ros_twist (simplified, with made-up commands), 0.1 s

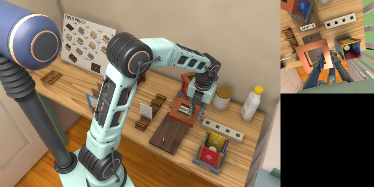R 486 34 1038, -1 0 -100, 45 -89 0, 23. Base. Camera -24 -373 1846, 34 59 -73, 85 -53 -3

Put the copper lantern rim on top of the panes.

twist: {linear: {x: 0.064, y: -0.274, z: -0.004}, angular: {x: 0.00, y: 0.00, z: 0.00}}
gripper: {position: 0.000}
cmd_vel: {linear: {x: 0.000, y: 0.000}, angular: {z: 0.00}}
